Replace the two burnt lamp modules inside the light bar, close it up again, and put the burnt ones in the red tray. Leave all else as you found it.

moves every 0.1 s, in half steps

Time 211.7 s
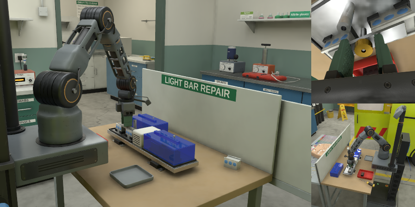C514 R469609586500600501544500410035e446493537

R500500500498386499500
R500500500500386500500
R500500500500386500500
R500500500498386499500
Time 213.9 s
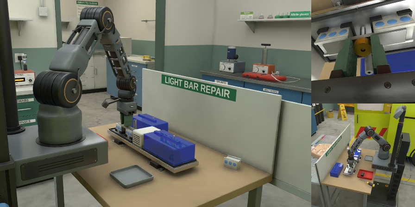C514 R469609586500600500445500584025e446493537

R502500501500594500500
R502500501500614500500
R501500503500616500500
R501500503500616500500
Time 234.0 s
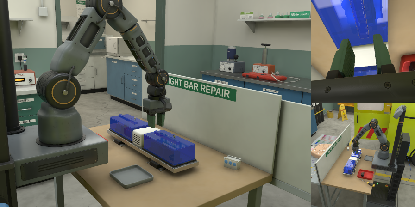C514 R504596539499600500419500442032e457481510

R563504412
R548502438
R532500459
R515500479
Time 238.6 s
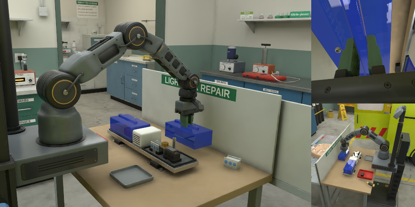C514 R536605566500600499419499442016e478506525

R506554509
R501536503
R500528500
R501516498
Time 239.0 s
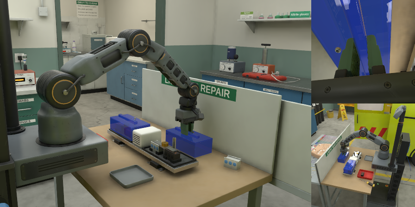C514 R537612567500600500419500442016e481512527

R501504498
hold
hold
R500502500500500500518
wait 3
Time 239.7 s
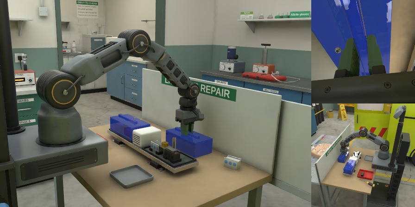C514 R537613566500600500419500442016e481513527

hold
hold
hold
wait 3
R500480500
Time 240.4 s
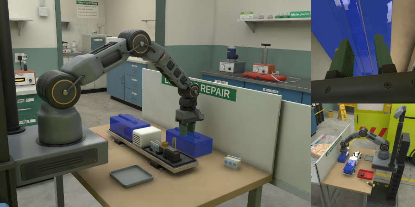C514 R537613566500600500419500442034e481513527

R499462497
R493460489500512500500
R485470474500526500503
R469470451502548501500
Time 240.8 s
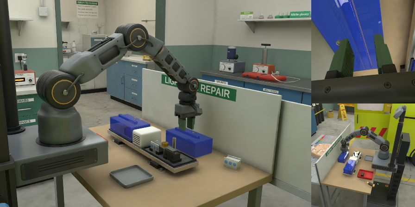C514 R535606564500600500414500449034e478506525

R453468424502570501500
R440476400500586500500
R433488388499592502500
R431500390499590502500
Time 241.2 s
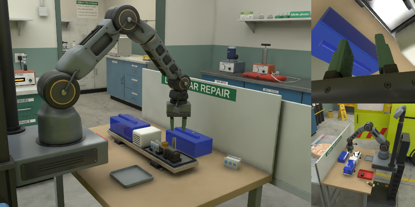C514 R523601545501600501400501505037e471491514

R440506400499582502500
R454510425499562502500
R471510452499540502500
R486506477499518502500
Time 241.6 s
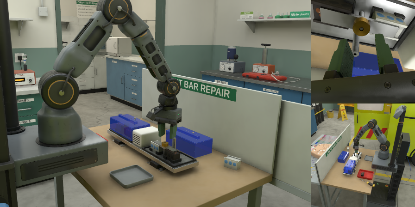C514 R513602529500600501412500548037e466485506

hold
hold
R500500500498500499500
hold
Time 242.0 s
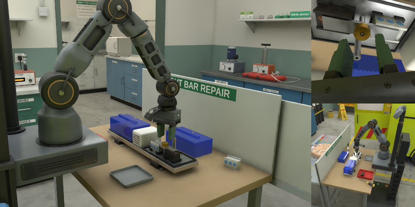C514 R512602527500600500415500552037e466485506

R500500500500500500500
hold
hold
R498506496
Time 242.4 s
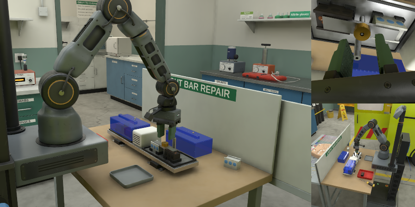C514 R512602527500600500415500552037e466485506

R495514492
R495524490
R495530492
R498526496
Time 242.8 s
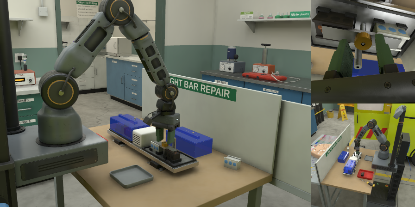C514 R511607526500600500415500552037e468486507

R499518497500500500478
R500508500
hold
R500500500
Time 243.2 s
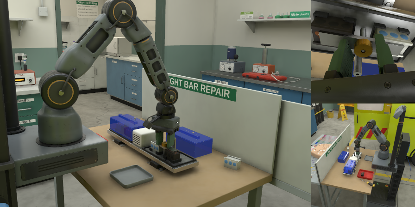C514 R511610525500600500415500552032e470488507

hold
hold
hold
hold
R500500500500454500500
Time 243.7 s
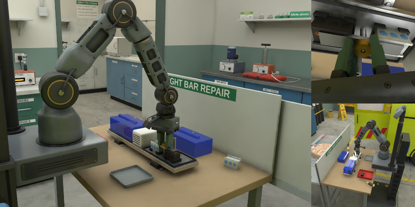C514 R511610525500600500415500552023e470488507

R500500500500406500500
R500500500500386500500
R500500500500386500500
R500500500500386500500
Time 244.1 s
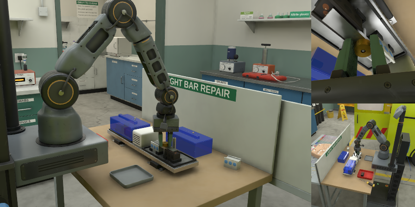C514 R511610525500600500400500491023e470488507

R500500500501386498500
R500500500501386498500
R500500500499384497500
R500500500499384497500
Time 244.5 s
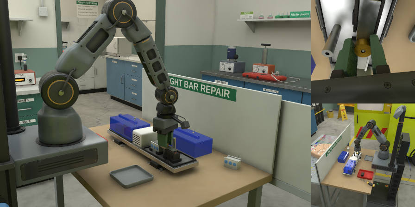C514 R511609525500600500440500420023e470488507

R500500500500386500500
R500500500500386500500
R500500500500386500500
R500500500500386500500
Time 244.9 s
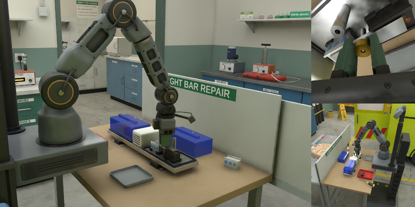C514 R511609525500600500520500402023e470488507

R500500500500386500500
R500500500501386498500
R500500500501386498500
R500500500498386499500
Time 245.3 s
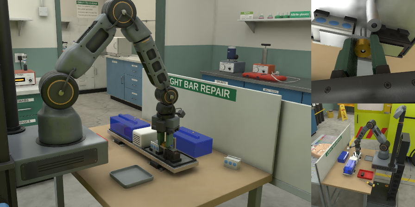C514 R511609525500600500591500459023e470488507

R501500498498386499500
R501500498499386497500
R501500498501386498500
R501500498501386498500
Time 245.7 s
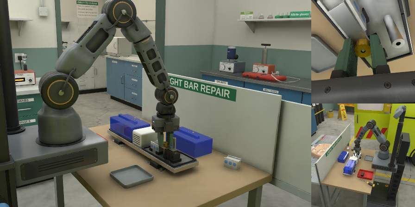C514 R511609525500600500591500541023e470488507

R500500500499386497500
R500500500499384497500
R500500500501384498500
R500500500500386500500
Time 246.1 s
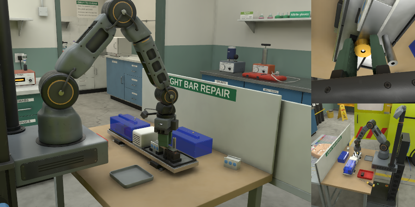C514 R511609525500600500530500595023e470488507

R501500498500394500511
R501500498500430500500
R500500500500478500500
R500500500500540500500
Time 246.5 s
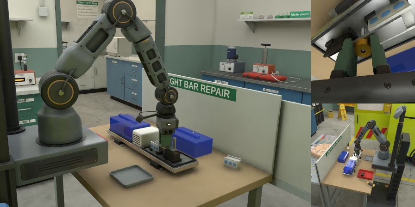C514 R511609525500600500480500598029e470488507

R500500500500588500500
R500500500500610500500
R500500500500616500500
R500500500500616500500
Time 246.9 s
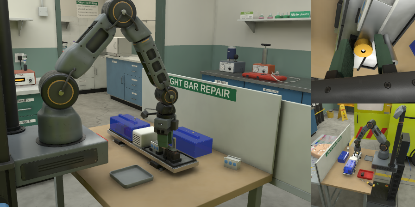C514 R511609525500600500551500586034e470488507

R500500500500614500500
R500500500500614500500
R500500500500616500500
R500500500502616501500
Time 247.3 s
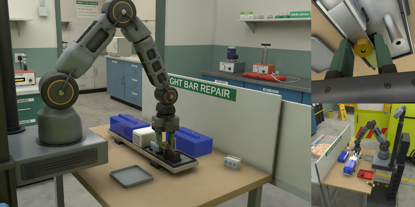C514 R511609525500600500598500519034e470488507

R500500500502614501500
R501500498500614500500
R500500500500614500500
R500500500500614500500
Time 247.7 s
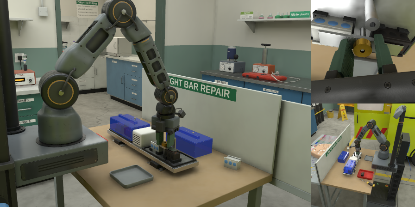C514 R511609525500600500585500448034e470488507

R500500500502614501500
R500500500502616501500
R500500500500616500500
R500500500499614502500
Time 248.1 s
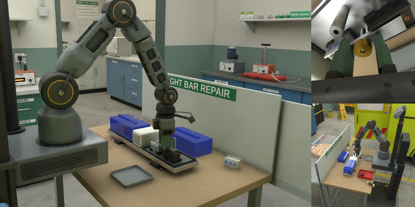C514 R511609525500600500507500400034e470488507

R500500500502614501500
R500500500502614501500
R500498500500616500500
R500500500500616500500
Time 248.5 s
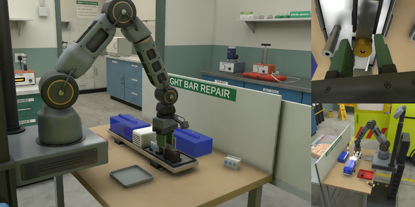C514 R511609525500600500430500428034e470488507

R500500500500614500500
R500500500502614501500
R500500500502614501485
R500500500500616500500
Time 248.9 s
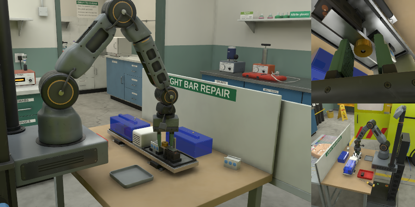C514 R511609525500600501400500505034e470488507

R500500500500608500500
R500500500500568500500
hold
R500500500500504500500
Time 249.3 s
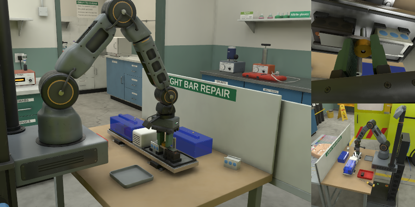C514 R511609525500600500415500553024e470488507

hold
hold
R500500500500500500495
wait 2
R500500500500452500500
R500500500500406500500
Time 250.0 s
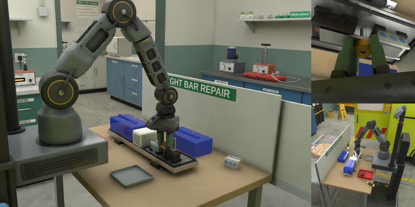C514 R511609525500600500409500542024e470488507

R500500500500388500500
R500500500500386500500
R500500500498384499500
R500500500498386499500
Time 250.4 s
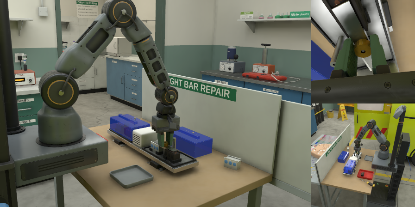C514 R511609525500600500413500452024e470488507

R500500500500386500500
R500500500500386500500
R500500500500386500500
R500500500500386500500
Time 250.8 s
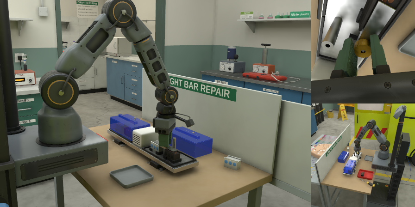C514 R511609525500600500477500403024e470488507

R498500499500384500500
R498500499501384498500
R498500499501386498500
R498500499500386500500
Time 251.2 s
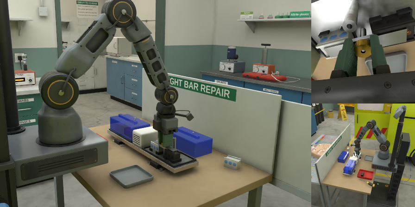C514 R511609526500600500558500418024e470488507

R498500499498386499500
R498500499498386499500
R499500497498384499500
R499500497498386499500
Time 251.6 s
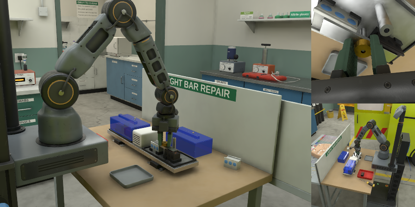C514 R511609526500600500599500489024e470488507

R499500497498386499500
R499500497499386497500
R501500498499384497500
R501500498498384499500
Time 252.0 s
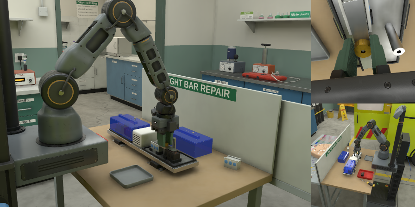C514 R511609526500600500574500567024e470488507

R501500498498386499500
R501500498501386498500
R501500498501386498500
R501500498501392498511
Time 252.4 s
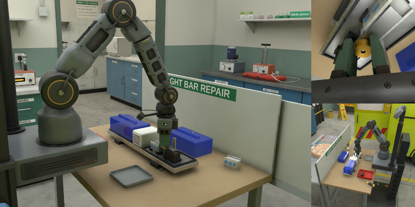C514 R511609525500600500500500600024e470488507

R501500498500430500500
R501500498500478500500
R501500498501540498500
R500498500500588500500
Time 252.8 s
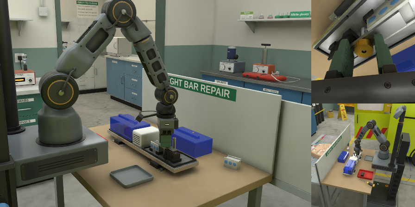C514 R511609525500600500501500600035e470487507

R502498501500610500500
R502500501500614500500
R500500500500616500500
R500500500500616500500
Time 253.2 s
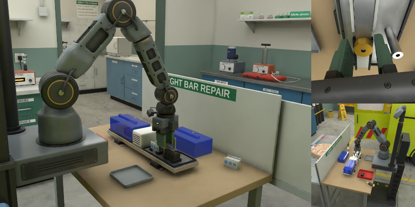C514 R511609525500600500575500566035e470487507

R500500500500614500500
R500500500502614501500
R500500500502616501500
R500500500500616500500
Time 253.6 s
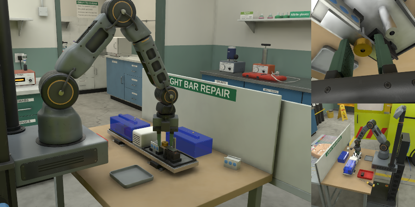C514 R511609525500600500599500487035e470487507

R500500500499614502500
R499500502502614501500
R500500500502614501500
R500500500500616500500
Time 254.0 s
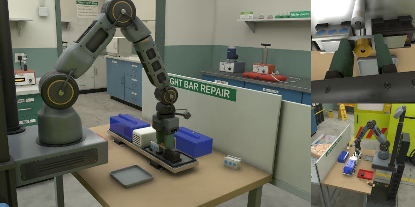C514 R511609525500600500557500418035e470487507

R500500500500616500500
R500500500500614500500
R500500500502614501500
R500500500502614501500
